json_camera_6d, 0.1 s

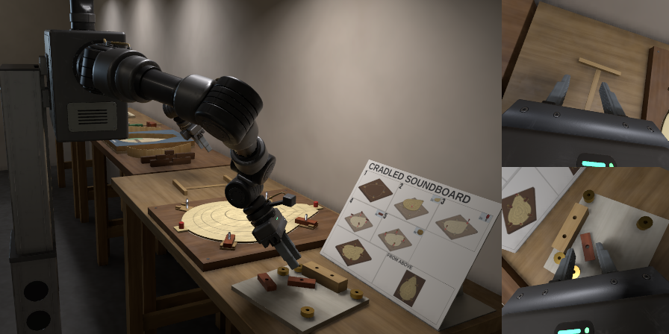R 104 222 1195, 57 81 9, -20 24 -95, 39. L -184 -81 1994, 49 71 51, 52 23 -82, 56. Base. Camera 593, 4 -97 -26
{"right": {"position": [0.104, 0.222, 1.195], "rotation": [0.793, -0.528, -0.305, -0.203, 0.243, -0.949], "gripper": 0.039}, "left": {"position": [-0.184, -0.081, 1.994], "rotation": [0.701, -0.668, 0.250, 0.518, 0.234, -0.823], "gripper": 0.056}, "base": [0.000, 0.000, 0.000]}

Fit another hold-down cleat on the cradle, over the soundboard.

{"right": {"position": [0.103, 0.234, 1.196], "rotation": [0.794, -0.528, -0.303, -0.199, 0.245, -0.949], "gripper": 0.039}, "left": {"position": [-0.184, -0.080, 1.995], "rotation": [0.701, -0.667, 0.251, 0.518, 0.234, -0.823], "gripper": 0.056}, "base": [0.000, 0.000, 0.000]}
